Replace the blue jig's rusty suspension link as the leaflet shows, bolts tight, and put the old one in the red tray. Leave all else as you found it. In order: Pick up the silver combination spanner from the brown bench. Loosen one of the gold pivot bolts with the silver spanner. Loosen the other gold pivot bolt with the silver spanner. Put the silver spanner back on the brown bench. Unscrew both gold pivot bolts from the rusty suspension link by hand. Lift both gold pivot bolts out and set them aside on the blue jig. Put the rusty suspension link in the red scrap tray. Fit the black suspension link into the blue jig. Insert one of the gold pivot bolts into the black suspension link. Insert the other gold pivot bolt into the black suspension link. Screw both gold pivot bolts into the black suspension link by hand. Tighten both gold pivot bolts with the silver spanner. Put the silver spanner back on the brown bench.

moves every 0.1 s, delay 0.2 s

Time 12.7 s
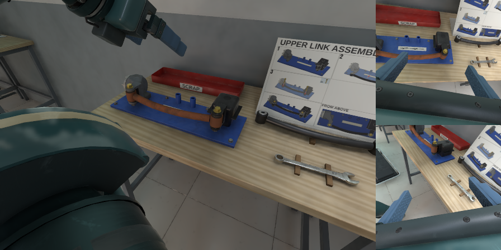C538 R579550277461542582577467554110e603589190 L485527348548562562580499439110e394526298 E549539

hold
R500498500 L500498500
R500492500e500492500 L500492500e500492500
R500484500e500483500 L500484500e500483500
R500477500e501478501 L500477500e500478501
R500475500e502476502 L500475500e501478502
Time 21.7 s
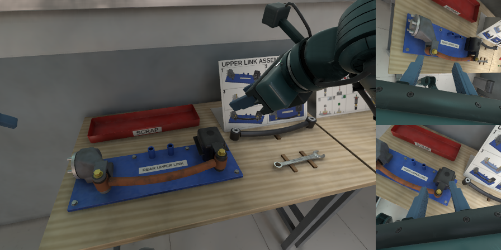C539 R528550335468572562569472567040e605557304 L413560318539581544585450517051e367549232 E489539

R533506511495529494500e504473499 L513526516488502501500
R534512511496529496500e507478494 L508515510493501501500e506502513
R535518511497529498500e509485491 L504507504e504501508
R535523512498529501500e509491490
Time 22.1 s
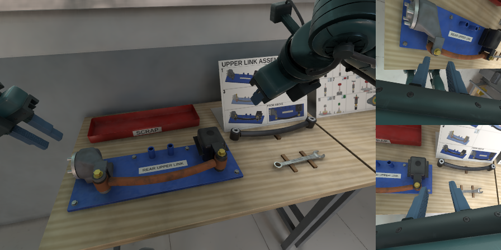C539 R543552341505578562588467534040e607542304 L421576328541589519586455525032e374556254 E489539

R535530514499529504500e512495487 L499500501500500500500
R535535514500529505500e512497487
R535540515501529507500e511506488 L500500500
R535543515503528508500e509511489
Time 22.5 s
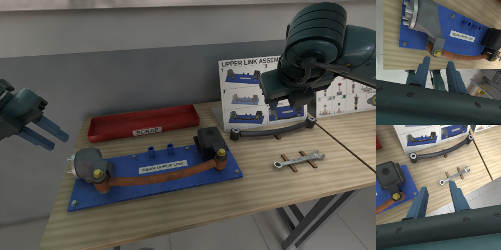C539 R558562347530580551595469493040e612537300 L422577330540590517586457526032e375556256 E489539

R535545515503528508500
R534544516503528509500
R534544516503529509500
R534544515503529508500
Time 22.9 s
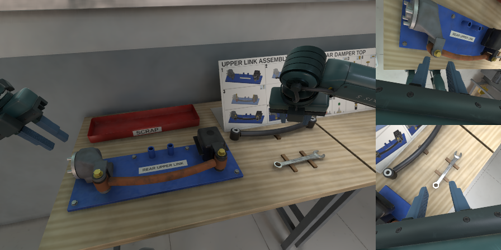C539 R574580354541583537585480452040e616541295 L422577330540590517586457526032e375556256 E489539

R533544515503528508500
R532543516503527508500
R528539514503525508500
R523534512503521507500
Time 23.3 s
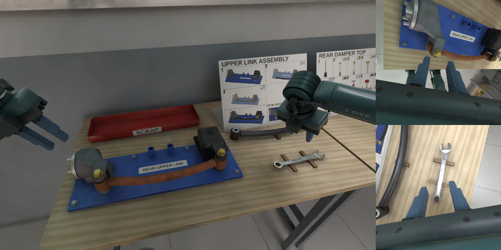C539 R589600361543587522558492419040e617547294 L422577330540590517586457526032e375556256 E489539

R516523509502515505500
R509513505501509503500
R504506502
hold
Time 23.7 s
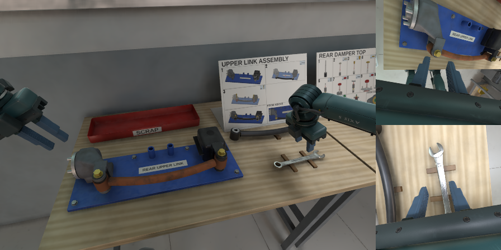C539 R600615366540591511529499404040e615552295 L422577330540590517586457526032e375556256 E489539

hold
R497508497
R494516494500499500500
R493522493500498500500
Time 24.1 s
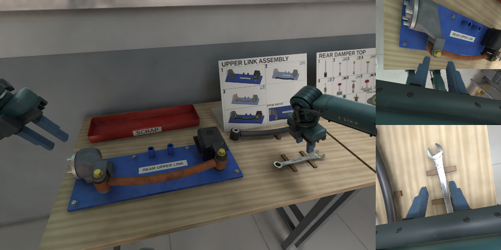C539 R601617366539591510526500403040e615552296 L422577330540590517586457526032e375556256 E489539

R493523493
R495521495500499500500
R498515498
R500508499
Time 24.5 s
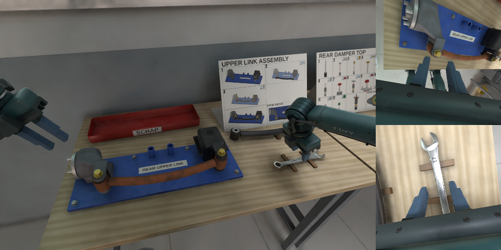C539 R598625363539591511528500404040e614555295 L422577330540590517586457526032e375556256 E489539

hold
hold
hold
R500502501
R500504501
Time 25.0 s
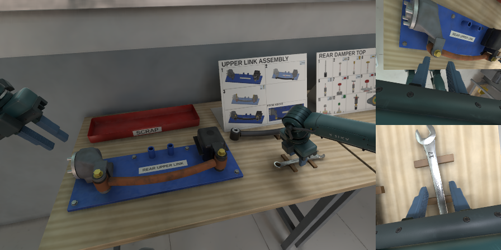C539 R598630363539591511528500404040e614556295 L422577330540590517586457526032e375556256 E489539

R500505500
R500505500
R500505500
R500505500
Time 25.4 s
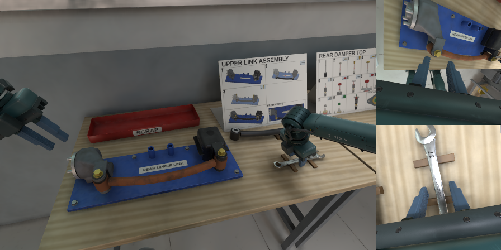C539 R598631363539591511528500404040e614557296 L422577330540590517586457526032e375556256 E489539

R500505500
R500505500
R500505500
R500500500
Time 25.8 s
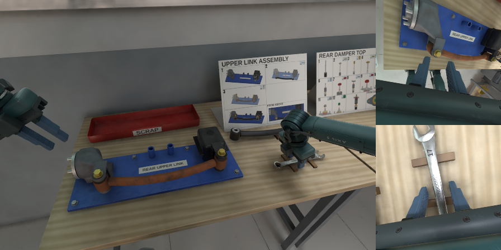C539 R598633363539591511528500404040e613558296 L422577330540590517586457526032e375556256 E489539

hold
hold
hold
hold
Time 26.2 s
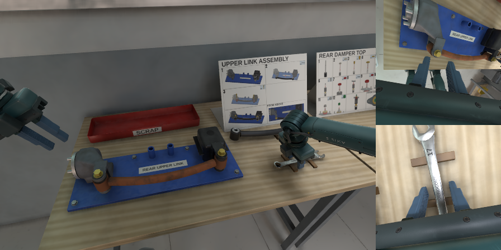C539 R598633363539591511528500404040e613558296 L422577330540590517586457526032e375556256 E489539

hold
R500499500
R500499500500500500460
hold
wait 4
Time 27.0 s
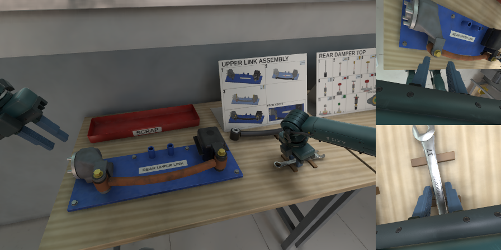C539 R598633363539591511528500404021e613558296 L422577330540590517586457526032e375556256 E489539

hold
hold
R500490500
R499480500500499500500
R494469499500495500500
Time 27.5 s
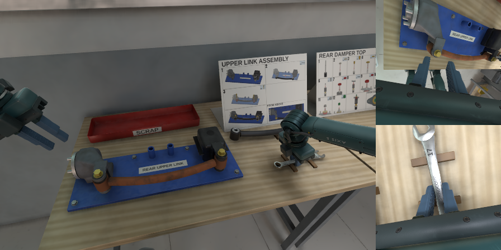C539 R598633363539591511528500404016e613558296 L422577330540590517586457526032e375556256 E489539

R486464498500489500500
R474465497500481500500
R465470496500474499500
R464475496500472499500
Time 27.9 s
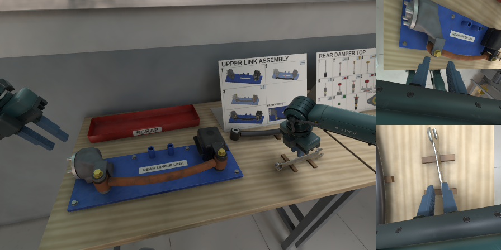C539 R593619362537591516540500408010e616554294 L422577330540590517586457526032e375556256 E489539

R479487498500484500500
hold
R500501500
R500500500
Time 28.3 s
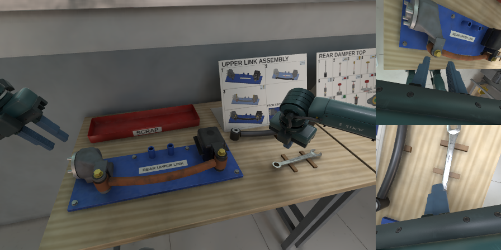C539 R582611361531591527565500424000e617551293 L422577330540590517586457526032e375556256 E489539

R501500500500500500540
R508502502500504500500
R517505504500509500500
R525508505500513500500
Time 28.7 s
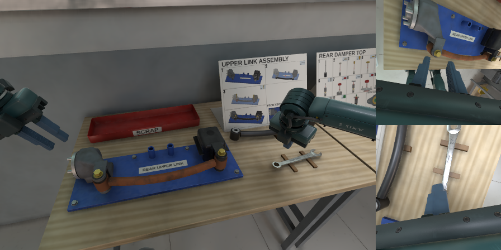C539 R582611361531591527565500424002e617551293 L422577330540590517586457526032e375556256 E489539

R531509506500515500500
R533509507500517500500
R532509506500517500500
R525508505500513500500
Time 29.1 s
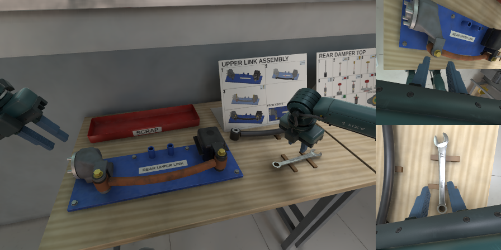C539 R594614364536591520548500412038e617552292 L422577330540590517586457526032e375556256 E489539

R518505504500509500500
R509502502500505500500
hold
hold
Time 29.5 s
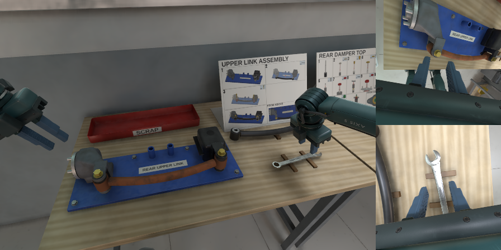C539 R604617366539591513531500405040e616553293 L422577330540590517586457526032e375556256 E489539

R494505498
R488512497500499500500
R486516496
R487518496
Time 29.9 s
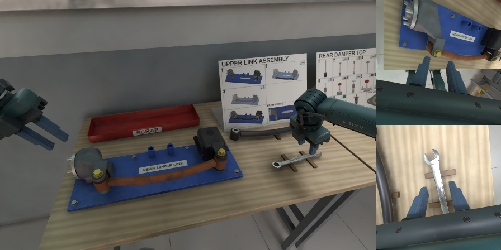C539 R602619365539591512531500405040e616553293 L422577330540590517586457526032e375556256 E489539

R491519497
R496518499
R499516500
R500513500
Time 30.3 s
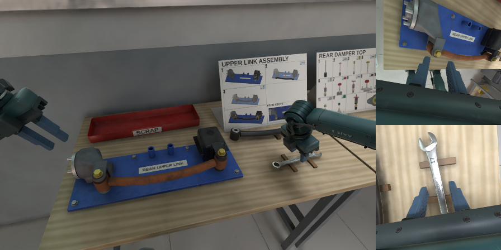C539 R598627364539591513531500405040e614556295 L422577330540590517586457526032e375556256 E489539

R500507500
hold
hold
hold
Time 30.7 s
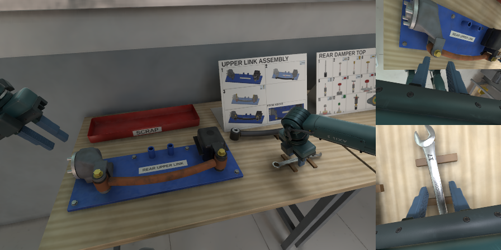C539 R598631364539591513531500405040e613558295 L422577330540590517586457526032e375556256 E489539

R500501500
R500503500
R500505500
R500505500
R500505500
R501505500
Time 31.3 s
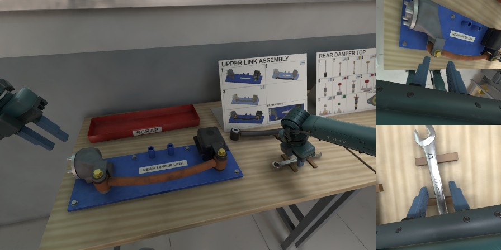C539 R597632364538591513531500405040e613559295 L422577330540590517586457526032e375556256 E489539

R501505500
R500500500
hold
hold
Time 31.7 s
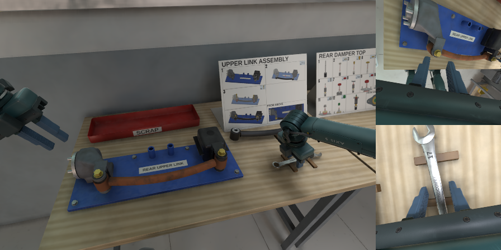C539 R598634364539591513531500405040e613559296 L422577330540590517586456526032e376556256 E489539

R501500500
hold
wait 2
R500499500500500500460
hold
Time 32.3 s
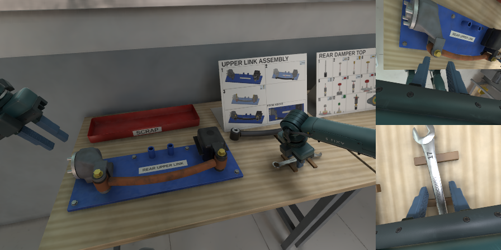C539 R597633364538591513531500405040e613559296 L422577330540590517586457526032e375556256 E489539

R500499500
hold
hold
hold
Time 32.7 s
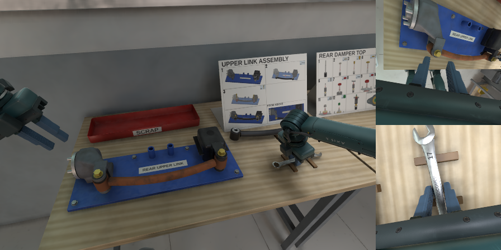C539 R598633364538591513531500405018e613559295 L422577330540590517586457526032e375556256 E489539

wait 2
R500491500
R499480500500499500500
R494470499500495500500
R486464498500490500500
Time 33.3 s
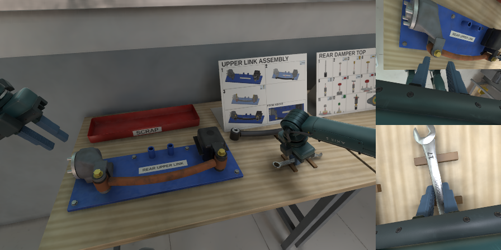C539 R598632364538591513532500405017e613559295 L422577330540590517586457526032e375556256 E489539

R475464497500481499500
R465468496500473499500
R460472495500470500500
R458474494500470500500
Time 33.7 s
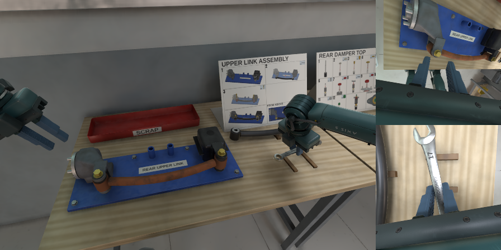C539 R591618363536591519547500412017e616554293 L422577330540590517586457526032e375556256 E489539

R458475494500469500500
R457475493500469500500
R456477493500469500500
R455480492500469500500e496493507
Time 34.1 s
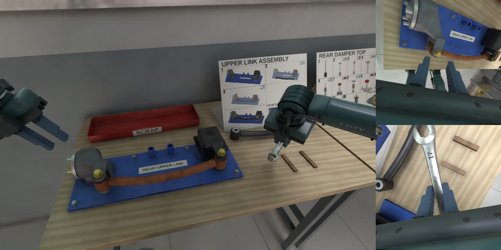C539 R573606360524591534582500443017e617551293 L422577330540590517586457526032e375556256 E489539

R454483491500469501500
R452486489499469501500
R451490488499469500500
R449493488500469500500
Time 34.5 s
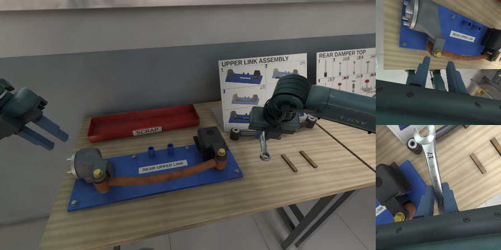C539 R553596356505591541599500487017e615549296 L422577330540590517586457526032e375556256 E489539

R447497486500469501500
R446501485500469501500
R446503484500469501500e478502519
R446505484499469501500
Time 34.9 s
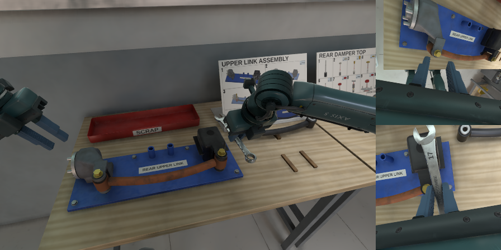C539 R530593350486592538594500535017e608550303 L422577330540590517586457526032e375556256 E489539

R446504483499469501500
R446505482500469501500
R446505482500469501500
R447505482500469501500
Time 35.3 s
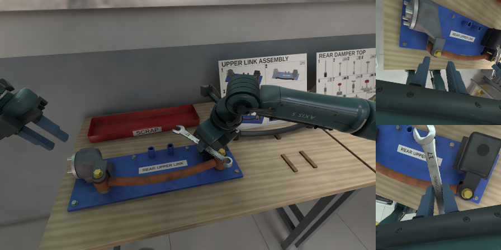C539 R506595343469592525567502574017e596552312 L422577330540590517586457526032e375556256 E489539

R448505483500470501500
R452506484500472501500
R464512488500480501500
R477517492500488501500
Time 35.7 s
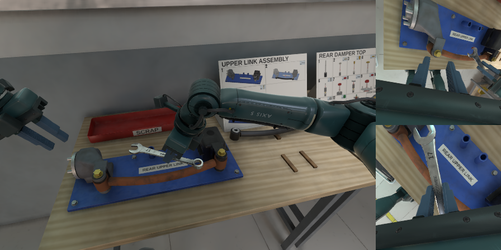C539 R483598335460591508525502597017e579555319 L422577330540590517586457526032e375556256 E489539

R488517496500495500500
R495514499500499500500
R498508500
hold
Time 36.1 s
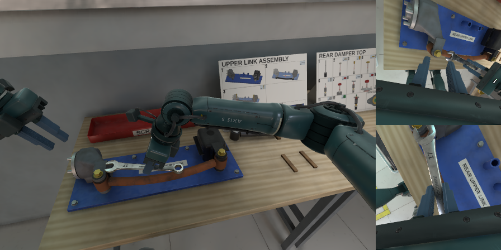C539 R471604330459591499504503600017e568559321 L422577330540590517586457526032e375556256 E489539

hold
R498499498500499500500
R495499496
R493499497
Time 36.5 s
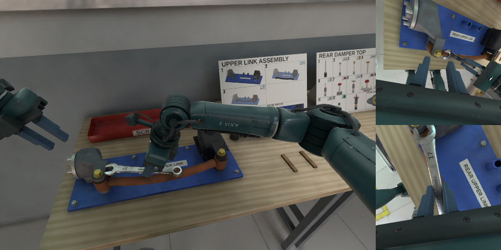C539 R470606330459591499504503600017e568560321 L422577330540590517586457526032e375556256 E489539

R493499498
R493499498
R493499498
R492499498
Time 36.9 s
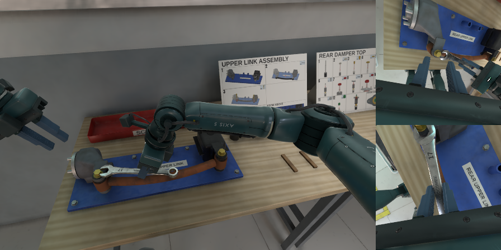C539 R468606329459591499503503600017e565560321 L422577330540590517586457526032e375556256 E489539

R491500498
R491500498500499501500
R491499498
hold
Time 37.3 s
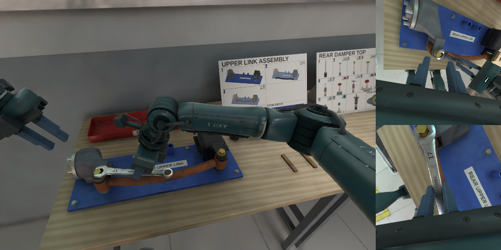C539 R464606328459591499503503600017e562560321 L422577330540590517586457526032e375556256 E489539

R497499499
hold
hold
R498499506500495501500
R498499513500491501500
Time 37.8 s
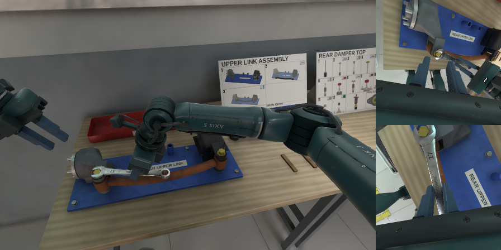C539 R463606328459591499503503600017e560560321 L422577330540590517586457526032e375556256 E489539

R496499519501487501500
R495499523501483501500
R493499523502482501500
R492499521502482501500
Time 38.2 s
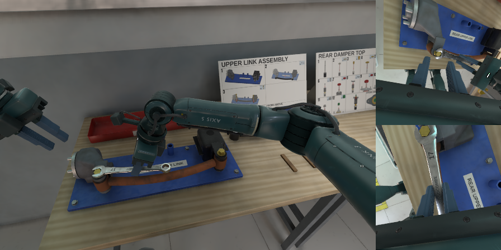C539 R462606332460591491488504599017e558560322 L422577330540590517586457526032e375556256 E489539

R491499519502482501500
R490499516502482501500
R490499514502483502500
R490499512501483502500
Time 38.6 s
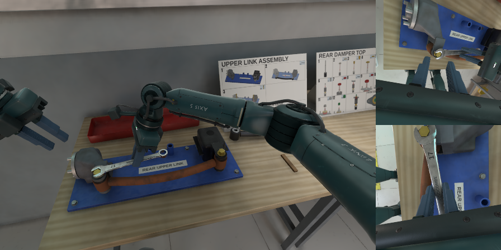C539 R460606339465591480459504591017e551559322 L422577330540590517586457526032e375556256 E489539

R490499510501485501500
R492499508501488501500
R499499511500493501500
R507498515
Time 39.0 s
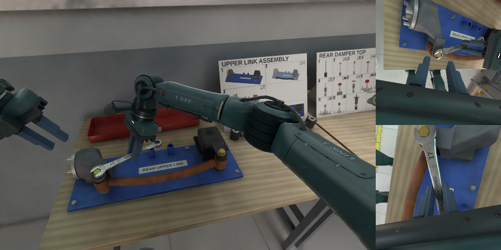C539 R457606344470591473438503579017e539557321 L422577330540590517586457526032e375556256 E489539

R512489518
R514481517501502500500
R526479510501505500500
R540484504500508500500
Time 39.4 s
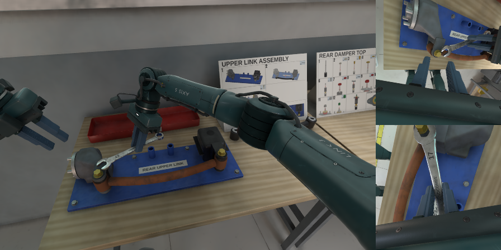C539 R460603351470591471435503576017e536554320 L422577330540590517586457526032e375556256 E489539

R554491501499511500500
R561497499499513500500
R563500497499514500500
R563500497499513500500
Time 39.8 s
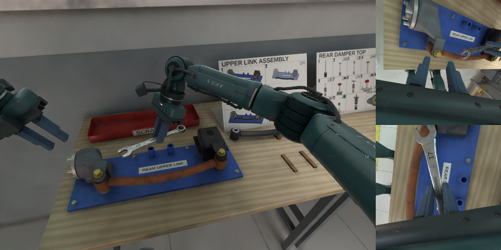C539 R479597353467591477447502585017e555553323 L422577330540590517586456526032e375556256 E489539

R563500497500513500500
R563501497500514500500
R564501498499514500500
R564501498499513500500
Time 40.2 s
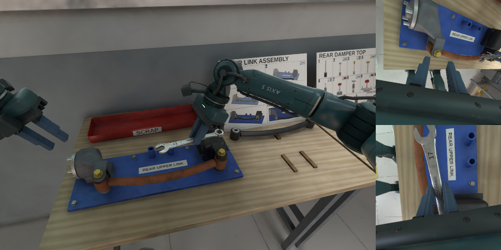C539 R507598352462591484465502594017e585555317 L422577330540590517586456526032e375556256 E489539

R562500498500513499500
R562500498500514499500e540488465
R563501497499514500500
R559502498500513500500
